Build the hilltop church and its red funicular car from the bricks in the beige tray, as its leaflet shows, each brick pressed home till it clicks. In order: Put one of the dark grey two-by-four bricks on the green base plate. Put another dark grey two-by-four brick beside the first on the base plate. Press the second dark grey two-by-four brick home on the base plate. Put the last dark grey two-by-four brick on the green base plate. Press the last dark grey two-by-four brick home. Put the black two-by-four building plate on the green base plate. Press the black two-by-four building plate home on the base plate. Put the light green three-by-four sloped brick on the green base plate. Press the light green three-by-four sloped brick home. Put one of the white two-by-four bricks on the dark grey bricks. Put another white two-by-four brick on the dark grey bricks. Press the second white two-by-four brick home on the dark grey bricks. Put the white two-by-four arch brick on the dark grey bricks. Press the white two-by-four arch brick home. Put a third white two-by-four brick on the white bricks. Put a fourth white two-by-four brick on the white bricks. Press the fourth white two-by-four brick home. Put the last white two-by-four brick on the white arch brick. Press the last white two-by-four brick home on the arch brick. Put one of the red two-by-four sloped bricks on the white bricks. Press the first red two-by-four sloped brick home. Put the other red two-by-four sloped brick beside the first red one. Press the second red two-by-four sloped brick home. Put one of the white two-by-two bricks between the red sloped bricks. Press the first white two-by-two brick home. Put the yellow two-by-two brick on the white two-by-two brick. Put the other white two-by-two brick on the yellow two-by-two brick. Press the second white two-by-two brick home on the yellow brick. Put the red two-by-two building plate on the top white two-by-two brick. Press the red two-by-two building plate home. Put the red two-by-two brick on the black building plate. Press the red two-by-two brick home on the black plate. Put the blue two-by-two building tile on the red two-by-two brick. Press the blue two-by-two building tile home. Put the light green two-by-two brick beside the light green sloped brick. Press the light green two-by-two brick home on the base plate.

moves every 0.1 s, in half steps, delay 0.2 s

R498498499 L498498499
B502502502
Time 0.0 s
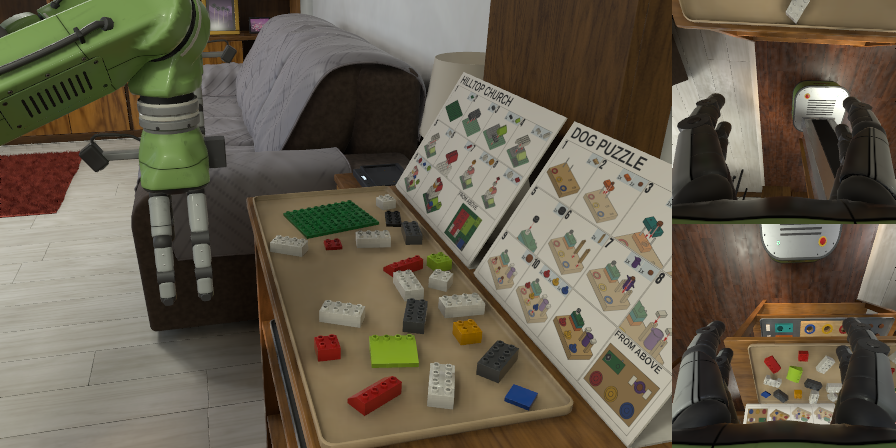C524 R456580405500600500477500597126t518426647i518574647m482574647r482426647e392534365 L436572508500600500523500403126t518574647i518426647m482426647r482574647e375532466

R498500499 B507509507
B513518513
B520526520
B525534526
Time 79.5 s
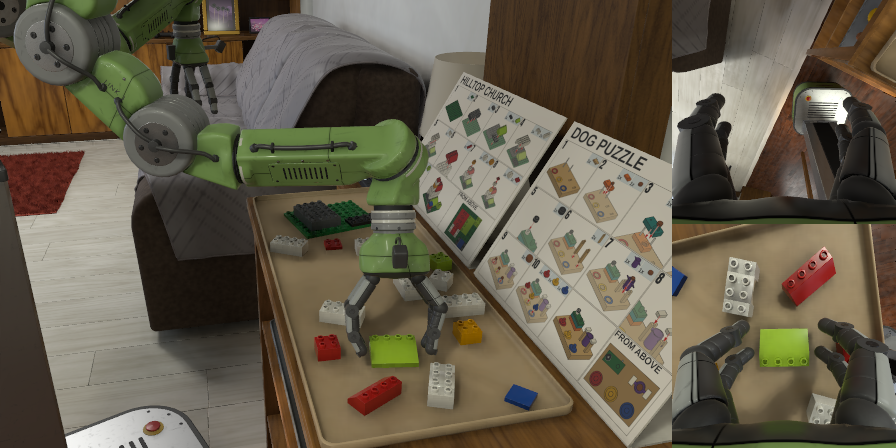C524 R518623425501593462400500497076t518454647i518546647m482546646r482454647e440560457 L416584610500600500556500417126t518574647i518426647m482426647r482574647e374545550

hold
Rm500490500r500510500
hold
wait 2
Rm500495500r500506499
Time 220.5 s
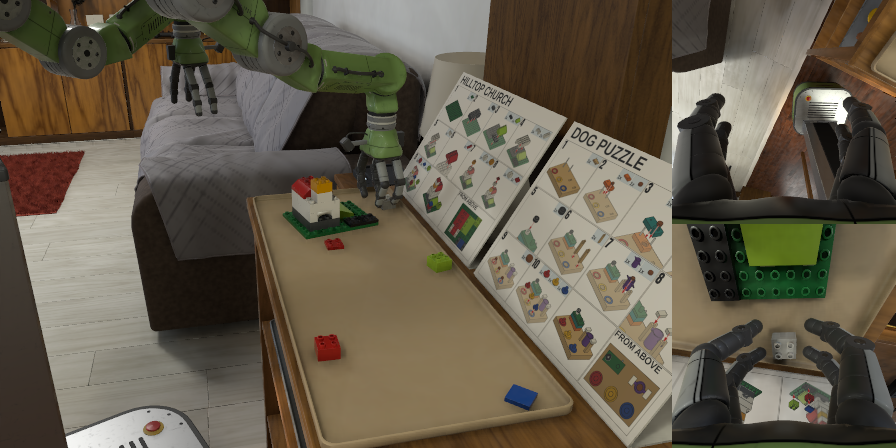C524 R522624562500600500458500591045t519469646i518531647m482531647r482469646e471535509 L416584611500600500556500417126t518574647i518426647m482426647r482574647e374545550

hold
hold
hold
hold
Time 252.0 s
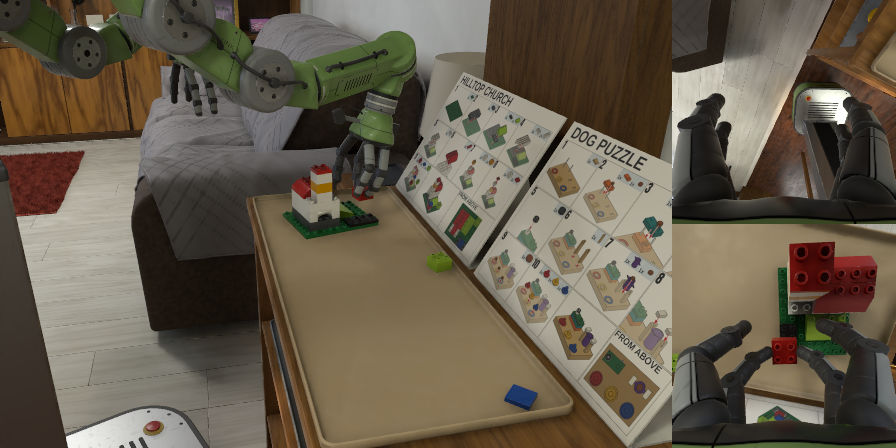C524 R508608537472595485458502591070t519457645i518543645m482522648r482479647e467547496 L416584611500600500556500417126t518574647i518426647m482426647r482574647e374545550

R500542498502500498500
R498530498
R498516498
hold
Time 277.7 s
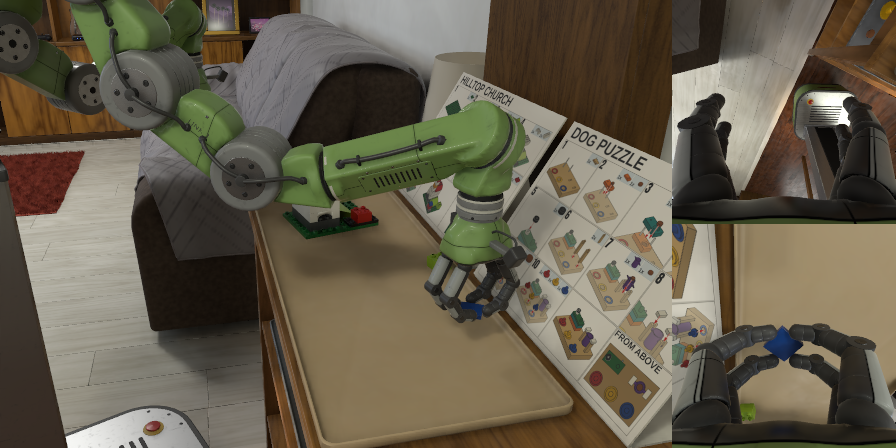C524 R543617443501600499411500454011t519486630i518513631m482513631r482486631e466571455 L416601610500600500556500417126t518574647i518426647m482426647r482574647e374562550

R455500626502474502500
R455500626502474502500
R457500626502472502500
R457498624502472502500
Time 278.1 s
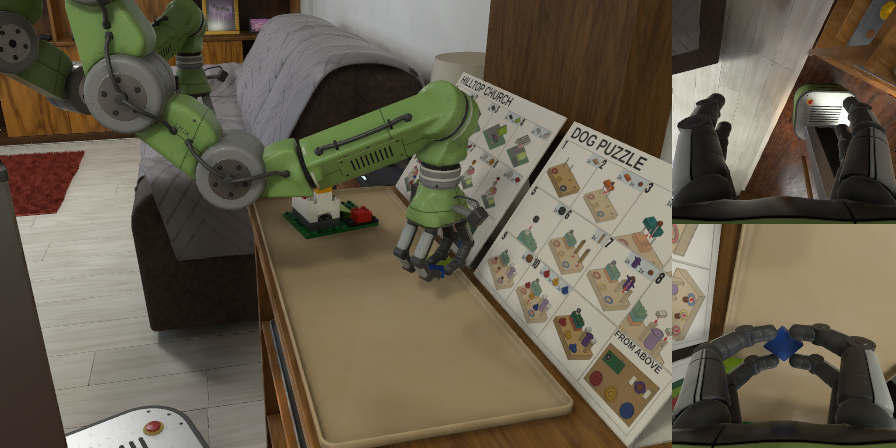C524 R534617470500600499422499437011t519486630i518513631m482513631r482486631e459574464 L416601610500600500556500417126t518574647i518426647m482426647r482574647e374562550

R457500624502474502500
R457500624502474502500
R457500624502472500500
R457500624502472500500
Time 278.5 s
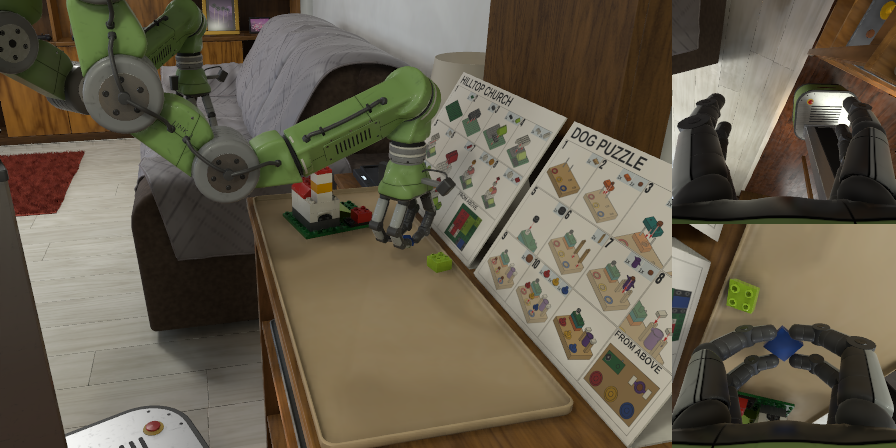C524 R525617498499600499437499422011t519486630i518513631m482513631r482486631e455574473 L416601610500600500556500417126t518574647i518426647m482426647r482574647e374562550

R457498624502474502500
R457498618502476502500
R465500598502478500500
R475502572502484500500
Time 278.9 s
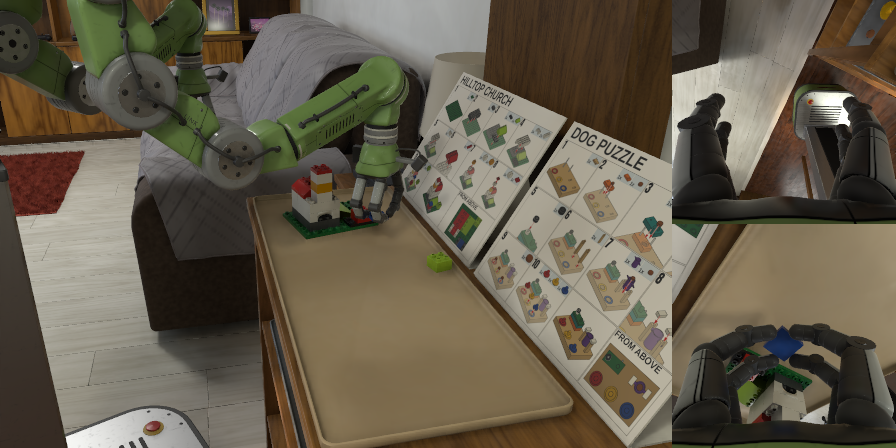C524 R516617525498600499454498411011t519486630i518513631m482513631r482486631e456572484 L416601610500600500556500417126t518574647i518426647m482426647r482574647e374562550

R484510540502490500500
R494516516
R498512502
hold
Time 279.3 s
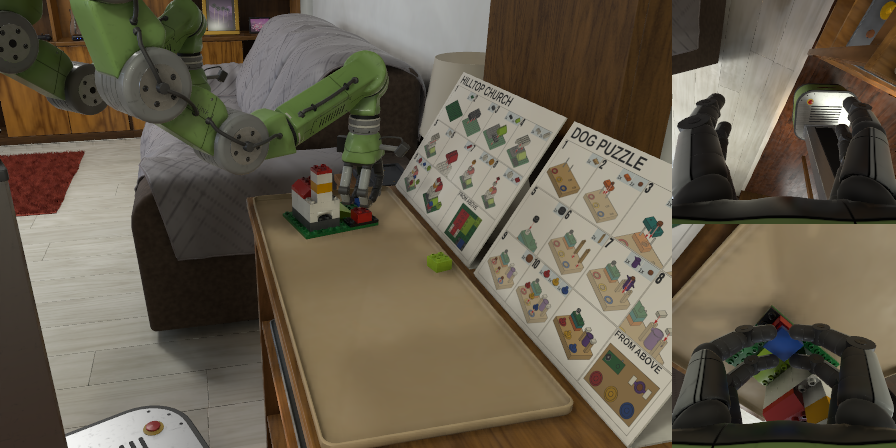C524 R511620539498600498464498407011t519486630i518513631m482513631r482486631e456571489 L416601611500600500556500417126t518574647i518426647m482426647r482574647e374562550

hold
hold
hold
R500500498
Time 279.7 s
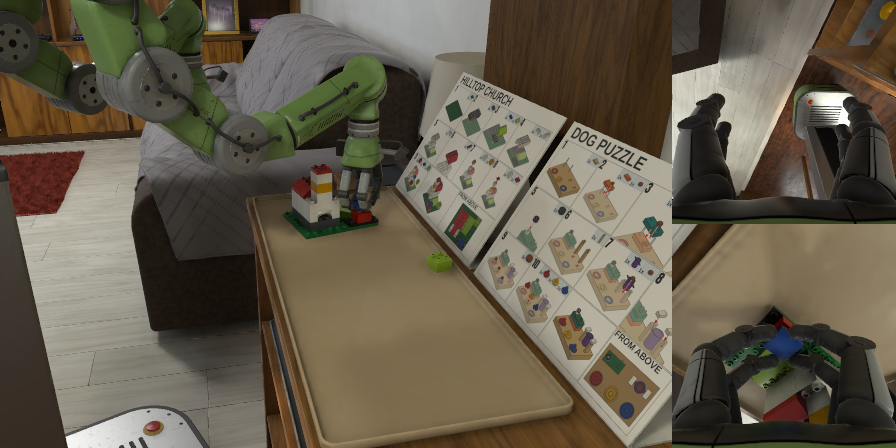C524 R511621539499600499464499407011t519486630i518513631m482513631r482486631e456571489 L416601610500600500556500417126t518574647i518426647m482426647r482574647e374562550

R500500496
hold
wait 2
R500502498502500498500
R500504498506502498500
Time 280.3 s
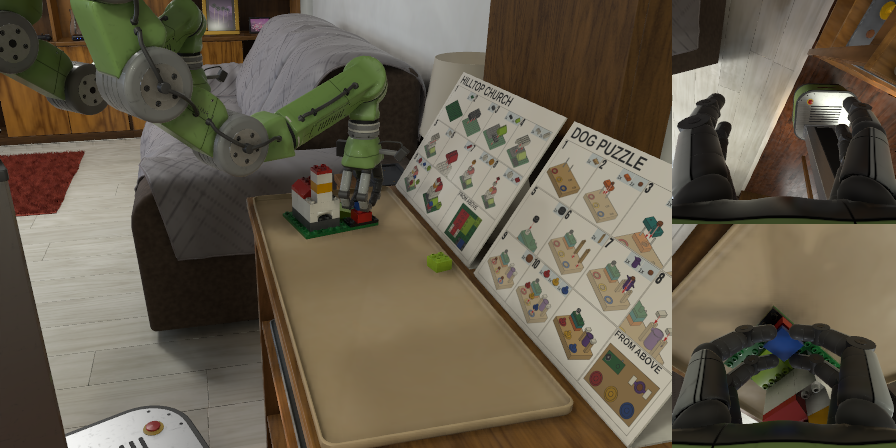C524 R511621539499600499464499407011t519486630i518513631m482513631r482486631e456571488 L416601610500600500556500417126t518574647i518426647m482426647r482574647e374562550

R498504498
R498502498
R500504498
hold
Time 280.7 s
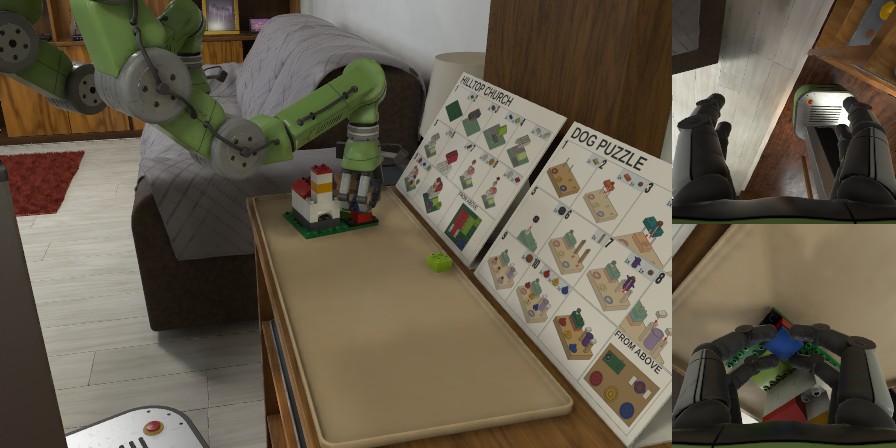C524 R511622539499600502463501407011t519486630i518513631m482513631r482486631e455572487 L416601610500600500556500417126t518574647i518426647m482426647r482574647e374562550

R500504498
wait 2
Rt500501499i500497499m500497499r500504498
Rt500500501i500499500m500499500r500501500
Rt500499500i500501500m500501500r500499500
Rt500498500i500502500m500502500r500498500
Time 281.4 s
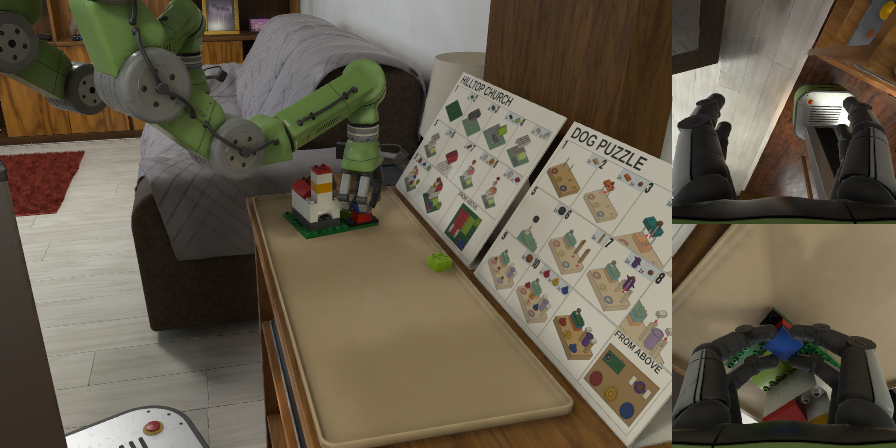C524 R511622539500600502463502407011t519486630i518513631m482513631r482486631e455572487 L416601610500600500556500417126t518574647i518426647m482426647r482574647e374562550

Rt500497500i500503500m500503500r500497500
Rt500497500i500503500m500503500r500496500
Rt500495500i500506500m500507500r500494500
Rm500505500
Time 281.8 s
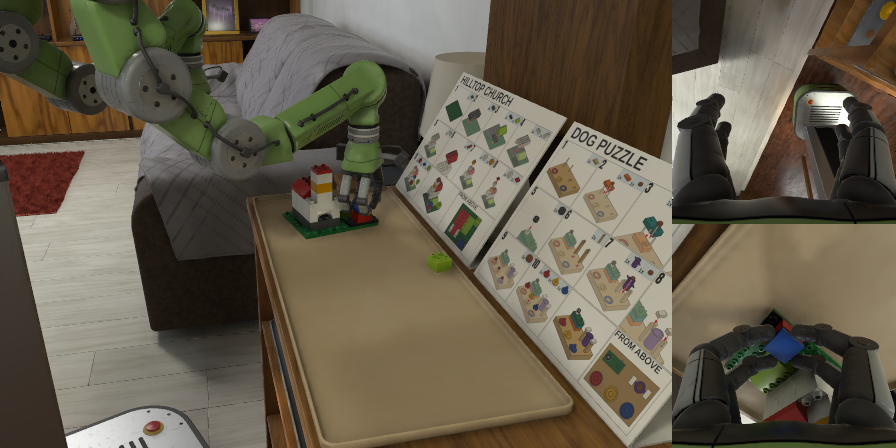C524 R512622539499600502463501407017t519483630i518516631m482516631r482483631e455572487 L416601611500600500556500417126t518574647i518426647m482426647r482574647e374562550

hold
Rr500499500
hold
hold
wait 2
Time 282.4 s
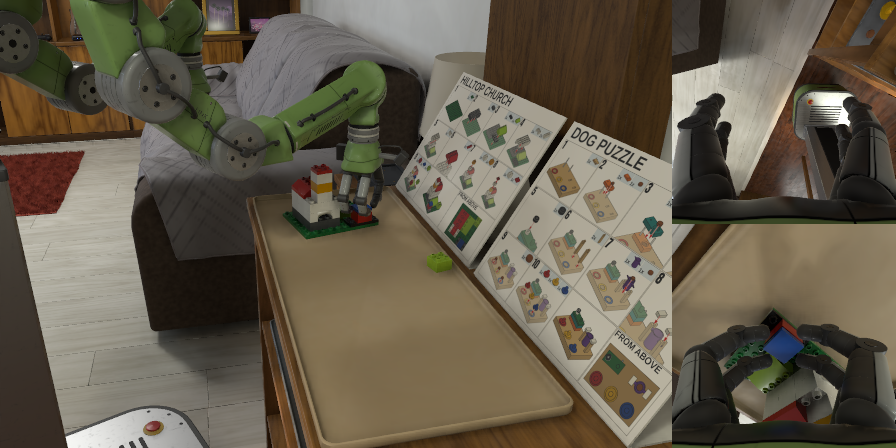C524 R511622539499600502463501407026t519479630i518521631m482521631r482479631e455572487 L416601610500600500556500417126t518574647i518426647m482426647r482574647e374562550

R498492498t500495500i500505499m500505499r500495499
R498486498t500490500i500511499m500511499r500490499
R500474498t500487506i500515507m500515507r500485507
R500462500t500486512i500518515m500518515r500483515
R498460500t500487514i500514514m500514514r500486514
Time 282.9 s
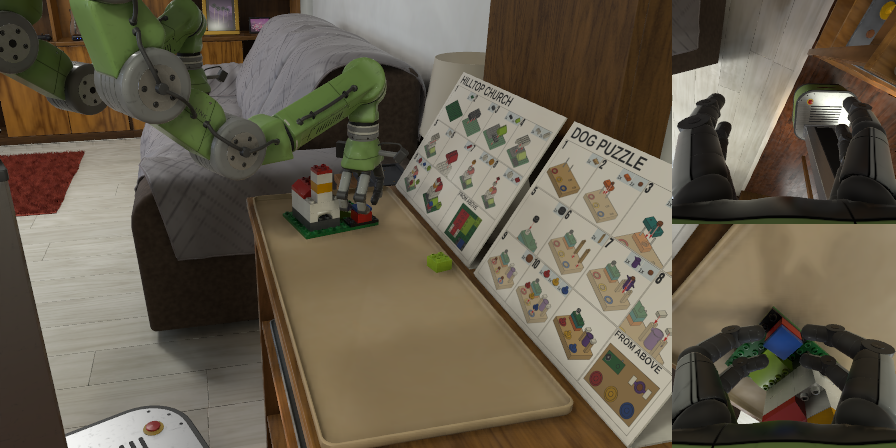C524 R511619539499600502463501407045t519469632i518531632m482531632r482469633e455572487 L416601610500600500556500417126t518574647i518426647m482426647r482574647e374562550

R498466498
R498478496
R494488492t500497502i500500501m500500501
R480500476498500500500t500499500
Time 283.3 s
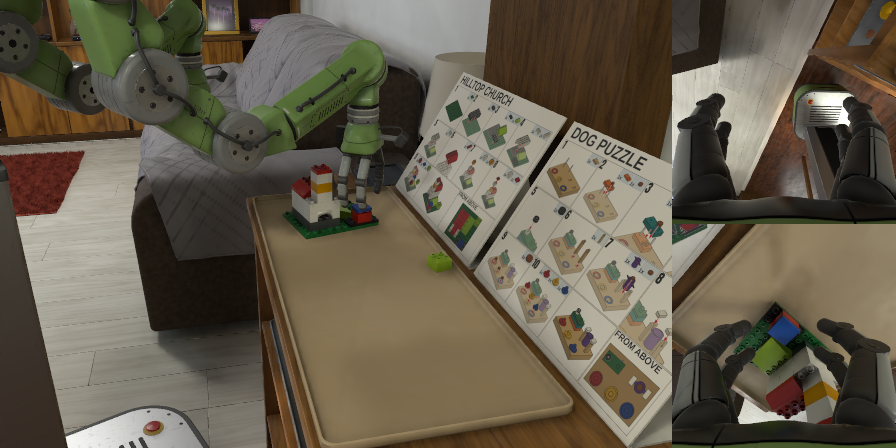C524 R511612539500600502463502407072t519457647i518545646m482545646r482455646e456570488 L416601610500600500556500417126t518574647i518426647m482426647r482574647e374562550

R466508462
R464512462496500500500
R472512468
R484506482e488514490 Le502498502
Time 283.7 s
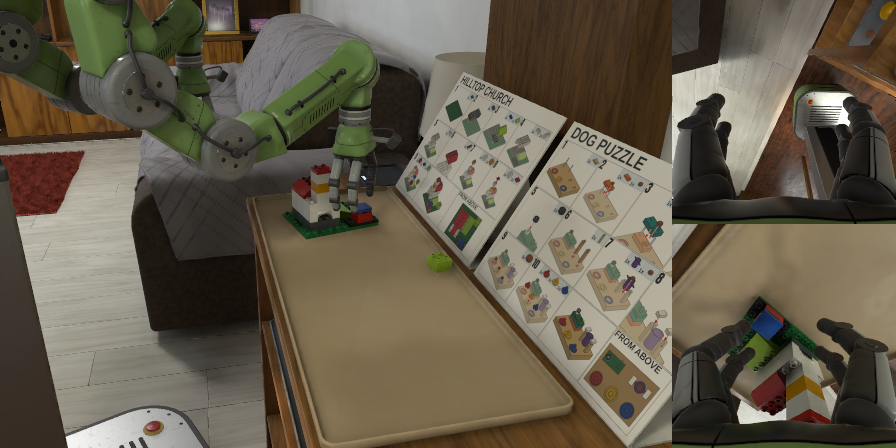C524 R505614532500600500463500407073t519456647i518545646m482545646r482455647e450573483 L416601610500600500556500417126t518574647i518426647m482426647r482574647e374562550

hold
hold
hold
R498506498
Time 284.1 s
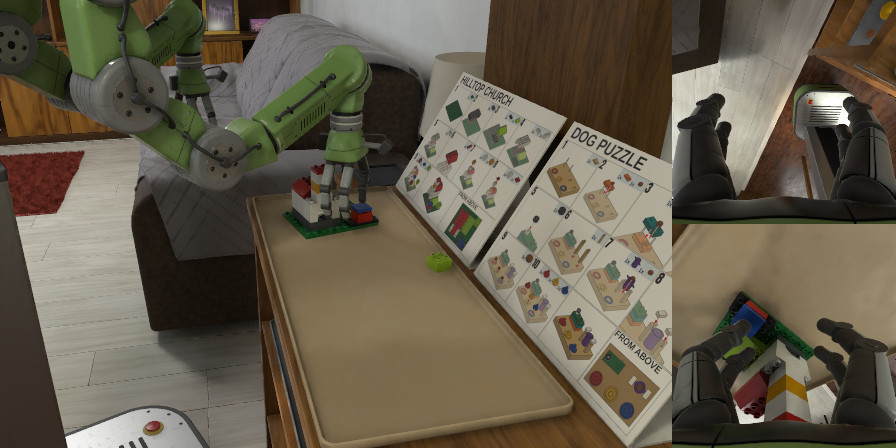C524 R503615530500600500463500407073t519456647i518545647m482545646r482455647e448574481 L416601611500600500556500417126t518574647i518426647m482426647r482574647e374562550

R498514498
R498518498
R498518496
R496520496
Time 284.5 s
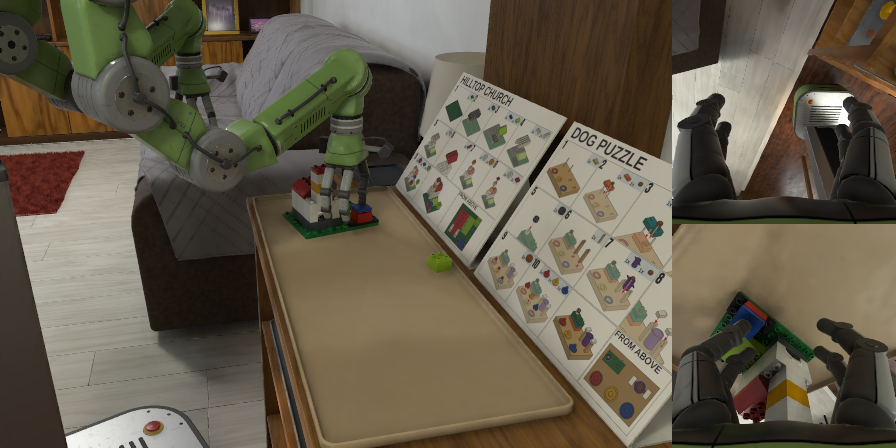C524 R503617530500600500463500407073t519456646i518545647m482545647r482455647e448575481 L416601610500600500556500417126t518574647i518426647m482426647r482574647e374562550

R496522494
R498520496t499500500
R498516496t499499501
R498498498
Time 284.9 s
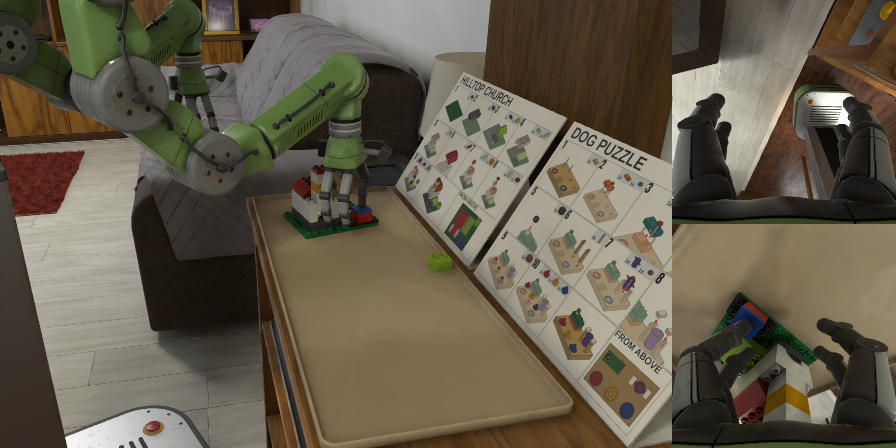C524 R503618530502600502463502407073t518456646i518545647m482545647r482455647e447576480 L416601610500600500556500417126t518574647i518426647m482426647r482574647e374562550

R498480500
R500480502
R500488498
R498496496
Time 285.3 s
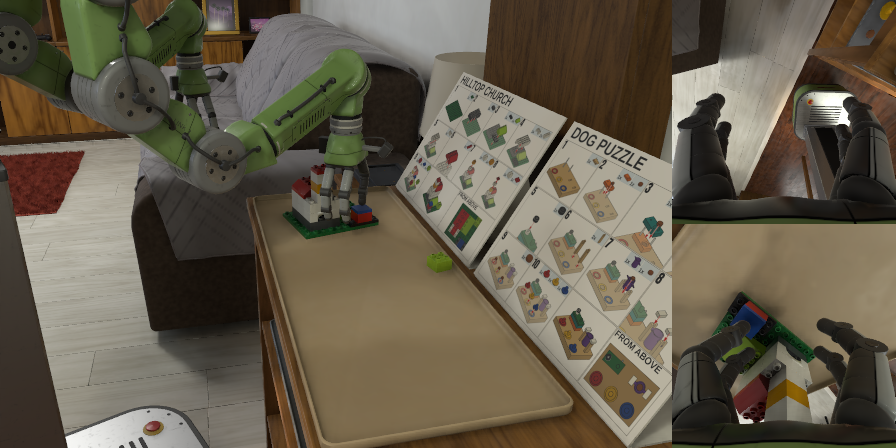C524 R504615531500600500463500407074t518455647i518545647m482545647r482455647e448575481 L416601611500600500556500417126t518574647i518426647m482426647r482574647e374562550

Rt501501500
hold
hold
R506494494500510498500t500501500i500498500m500498500r500502500
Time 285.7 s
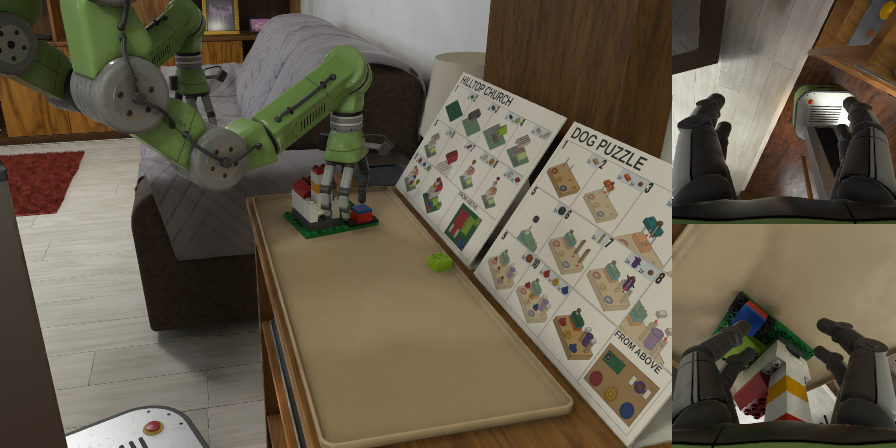C524 R503615530500600500463500407073t519455647i518545647m482545647r482455647e448575481 L416601610500600500556500417126t518574647i518426647m482426647r482574647e374562550

R512490484498524496500t500505500i500492500m500492500r500508500
R522490472496544494500t500501500i500497500m500497500r500503500
R534494462496564492500t500505499i500493499m500493499r500507499
R542498456494576492500t500499499i500503499m500503499r500497499
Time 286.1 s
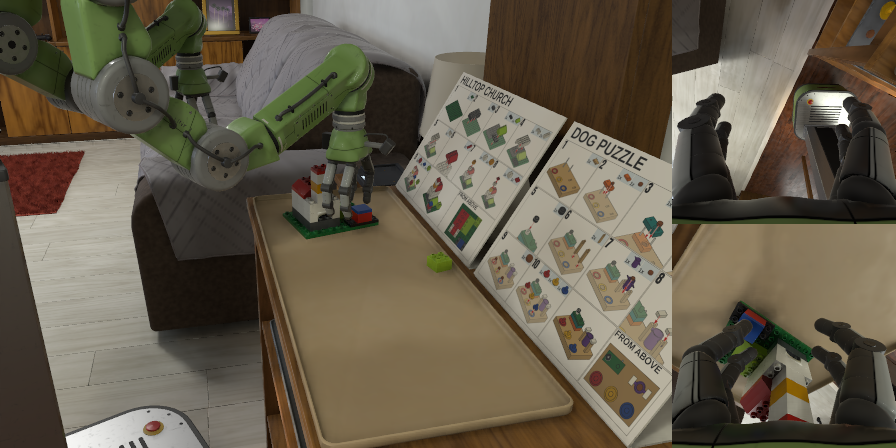C524 R506614527502600498446499416065t519458647i518540647m482540647r482460647e449574481 L416601610500600500556500417126t518574647i518426647m482426647r482574647e374562550

R544500454492580492500t500498499
R544500454490580494500t500497499
R544498454488582496500
R546498452488582496500e540472506
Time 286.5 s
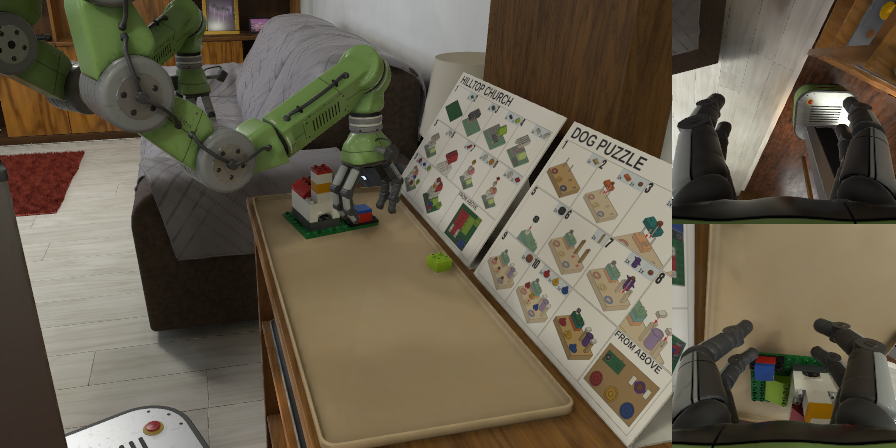C524 R516614517504599490408499461069t519457646i518542646m482542646r482458646e453574481 L416601610500600500556500417126t518574647i518426647m482426647r482574647e374562550

R546498452488580498500
R546498452488580500500
R548500452488582500500
R548502452490582502500
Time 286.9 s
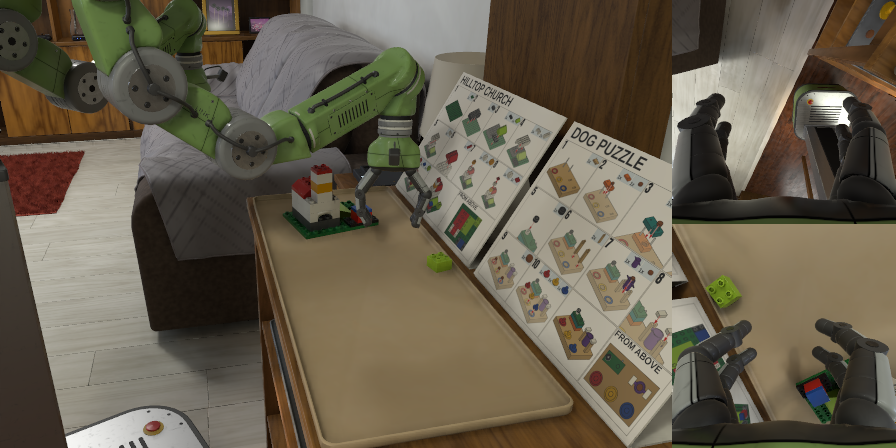C524 R526614506495598481403499523070t519457645i518543646m482543646r482457646e463568481 L416601610500600500556500417126t518574647i518426647m482426647r482574647e374562550

R546506452490580504500
R544514454492576506500
R540522456494570506500
R528520468496552504500
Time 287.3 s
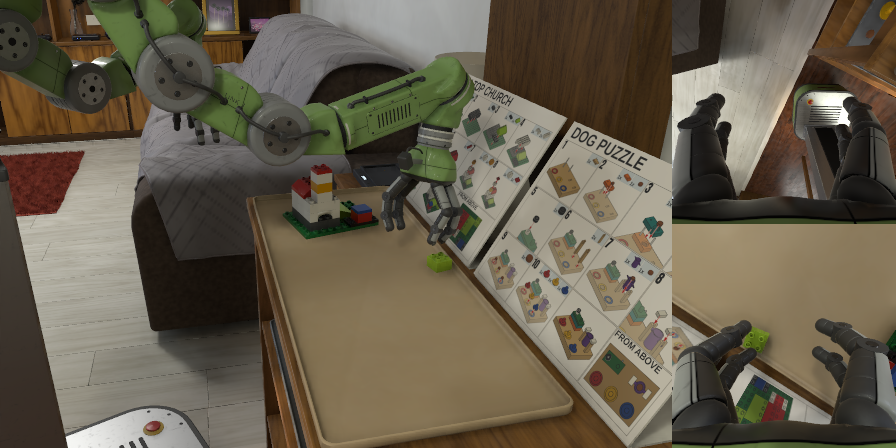C524 R536616496479596482434500575070t519457645i518543646m482543646r482457646e477562480 L416601610500600500556500417126t518574647i518426647m482426647r482574647e374562550

R516512480498532500500
R504504490498514498500
R498500498500504498500
hold
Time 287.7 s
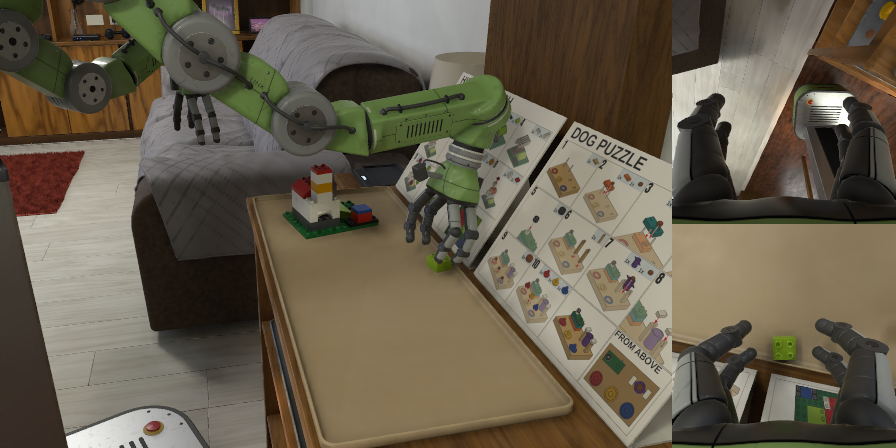C524 R540619491472595486457500590070t519457645i518543646m482543646r482457646e484559477 L416601610500600500556500417126t518574647i518426647m482426647r482574647e374562550

hold
hold
hold
R498506500
R498512500500498500500
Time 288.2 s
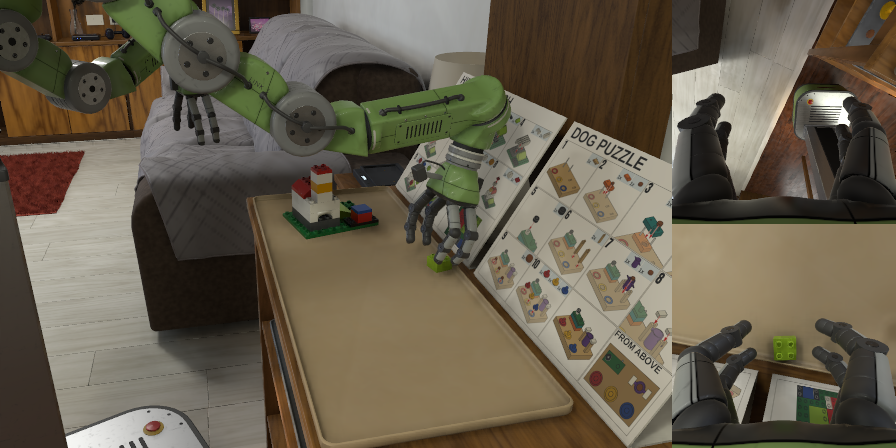C524 R540619491472595486457500590070t519457645i518543646m482543646r482457646e484559477 L416601610500600500556500417126t518574647i518426647m482426647r482574647e374562550

R498514500
R498512500
R498508500
hold
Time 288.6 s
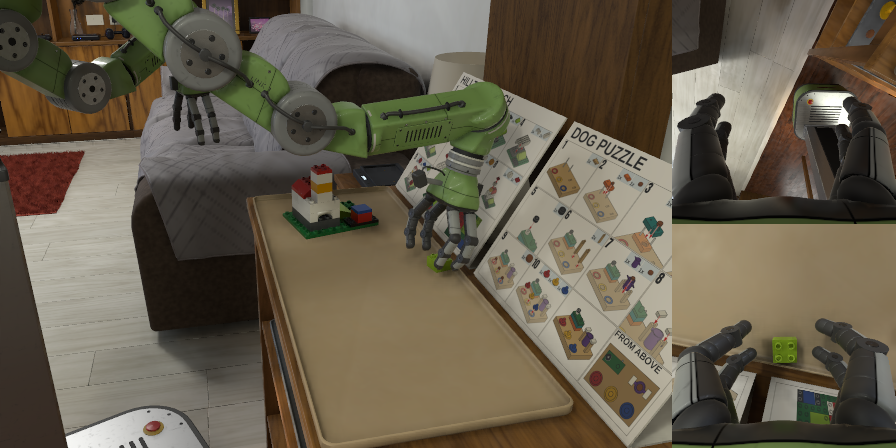C524 R540623491472595486456500590070t519457645i518543646m482543646r482457646e484559478 L416601610500600500556500417126t518574647i518426647m482426647r482574647e374562550

hold
R498498498
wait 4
R496498500
hold
hold
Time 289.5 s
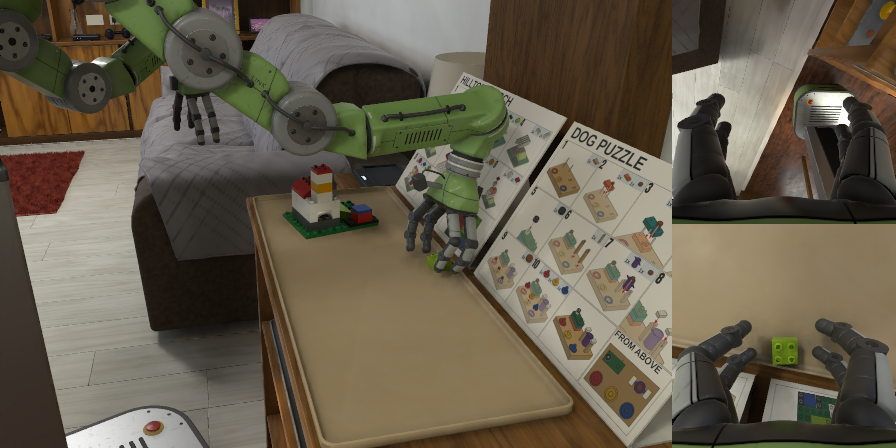C524 R540623491472595486456500590070t519457645i518543646m482543646r482457646e484559478 L416601610500600500556500417126t518574647i518426647m482426647r482574647e374562550

hold
Rm500491501r500509501
hold
Rm500491502r500509502
Rm500491501r500509501
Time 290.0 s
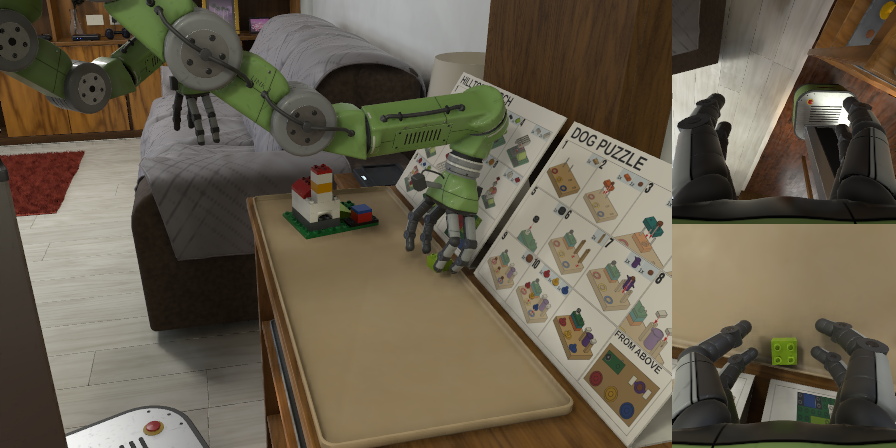C524 R540623491472595486456500590070t519457645i518543646m482537646r482463646e484559478 L416601610500600500556500417126t518574647i518426647m482426647r482574647e374562550

Rm500490500r500510500
Rm500489500r500511500
Rm500491500r500509500
hold
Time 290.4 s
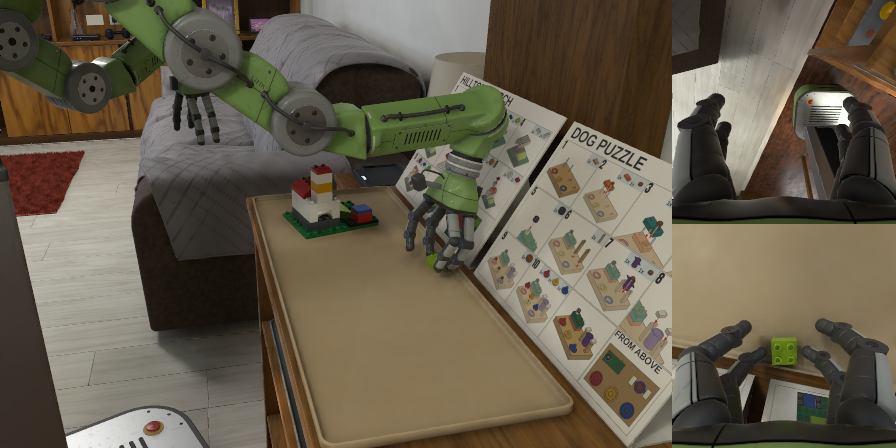C524 R540623491472595486456500590070t519457645i518543646m482526647r482474647e484559478 L416601610500600500556500417126t518574647i518426647m482426647r482574647e374562550

Rm500496499r500504499
Rm500493498r500507498
Rm500491497r500509497
Rm500489496r500511496
R496494502m500488496r500512496
R490484512m500487496r500514496
R484472524m500486496
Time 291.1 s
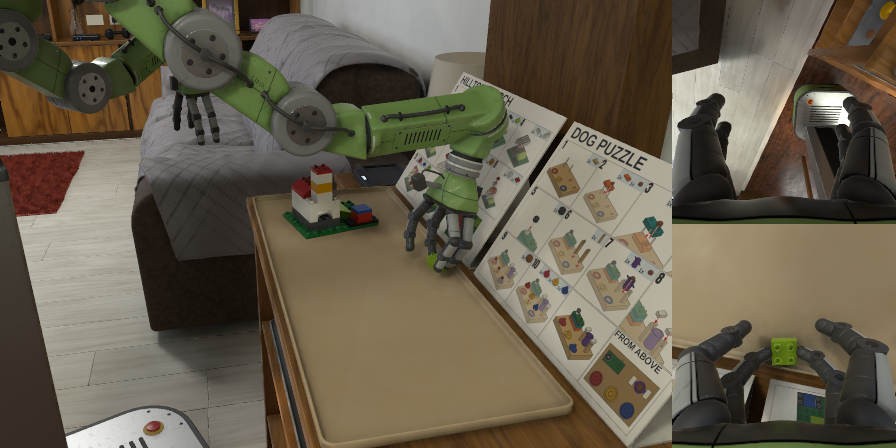C524 R540623491472595486456500590070t519457645i518543646m482521647r482478647e484559478 L416601610500600500556500417126t518574647i518426647m482426647r482574647e374562550

R474460538
R469452552
R463456564
R453468580
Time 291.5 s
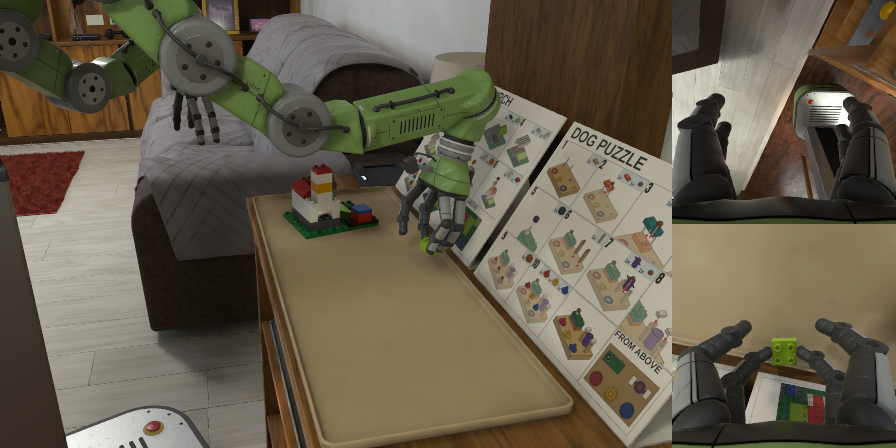C524 R535614502473595486456501590070t519457645i518543646m482521647r482479647e481560481 L416601610500600500556500417126t518574647i518426647m482426647r482574647e374562550

R443480595
R441490603
R441496605500502502500
R441500603
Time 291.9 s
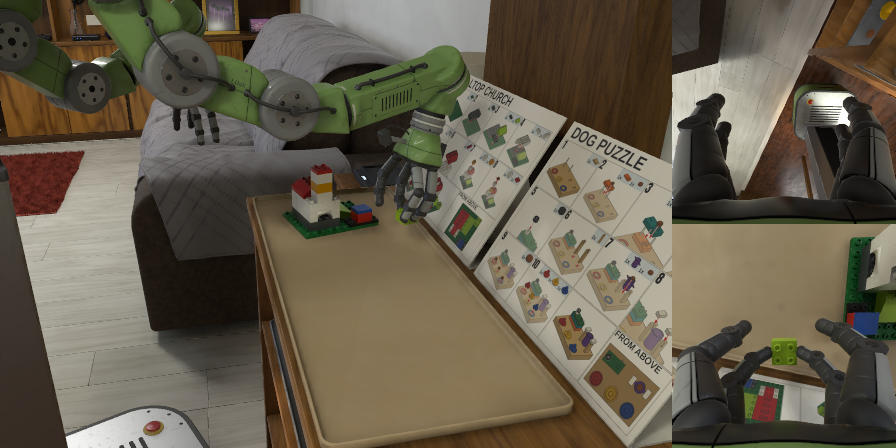C524 R525611520473595486456501590070t519457645i518543646m482521647r482479647e475556490 L416601610500600500556500417126t518574647i518426647m482426647r482574647e374562550

R443500601
R443500601
R443506599
R449524591
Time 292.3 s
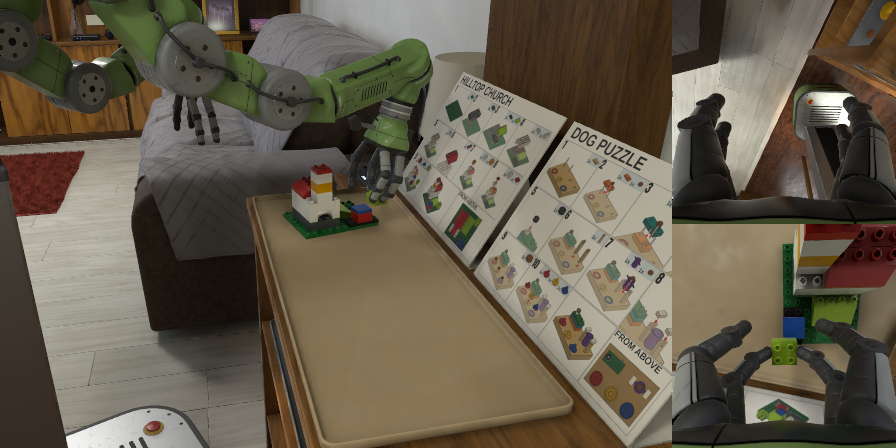C524 R513611543472595485457501590070t519457645i518543646m482521647r482479647e472555502 L416601610500600500556500417126t518574647i518426647m482426647r482574647e374562550

R457536574
R471536550
R482526528504502498500
R492512510
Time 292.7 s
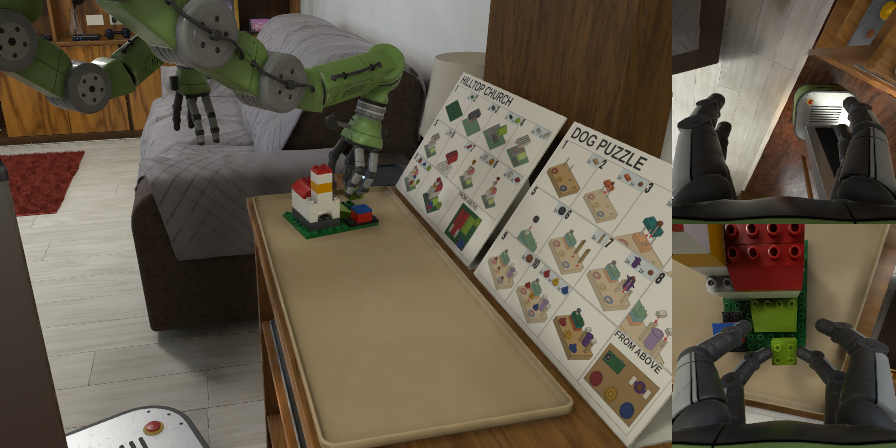C524 R503618560471595485457501590070t519457645i518543646m482521647r482479647e470550512 L416601611500600500556500417126t518574647i518426647m482426647r482574647e374562550

Re502484504
R502500496
hold
hold
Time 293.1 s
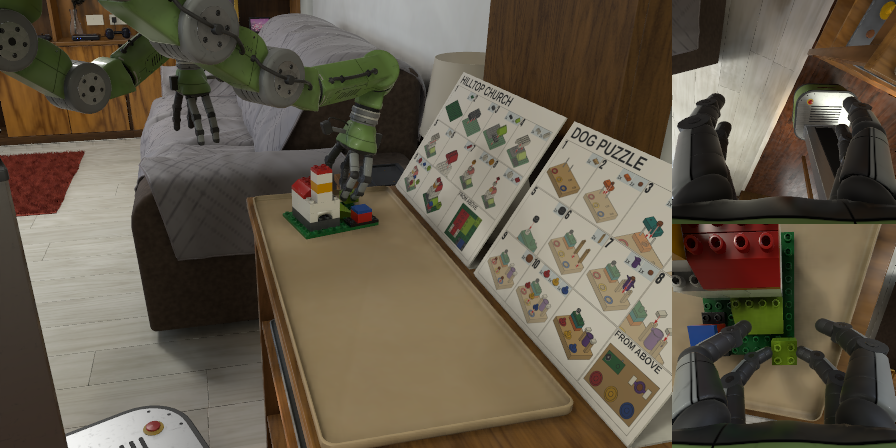C524 R502620562472595486457501591070t519457645i518543646m482521647r482479647e470550512 L416601610500600500556500417126t518574647i518426647m482426647r482574647e374562550

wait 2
R500498496
R500498494
Re506480504
Re504482506
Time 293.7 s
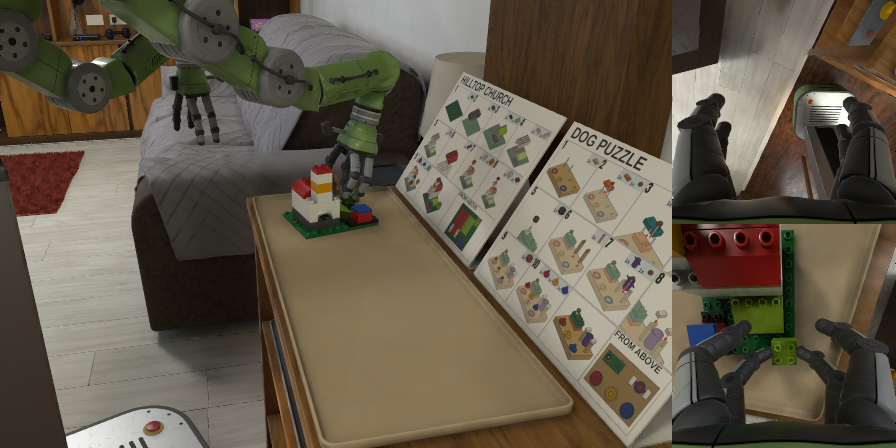C524 R503620561472595487457500591070t519457645i518543646m482521647r482479647e470550512 L416601611500600500556500417126t518574647i518426647m482426647r482574647e374562550

Re506480506
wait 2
R494498496498500500500
R490500496
R492502496
R494502496
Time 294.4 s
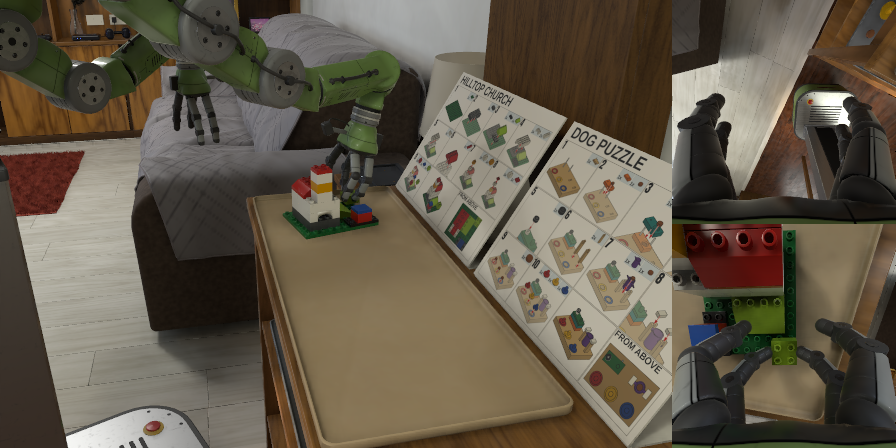C524 R502620561472595486458501591070t519457645i518543646m482521647r482479647e469551512 L416601611500600500556500417126t518574647i518426647m482426647r482574647e374562550

R496502496
R498502496
R498502496
R498502496
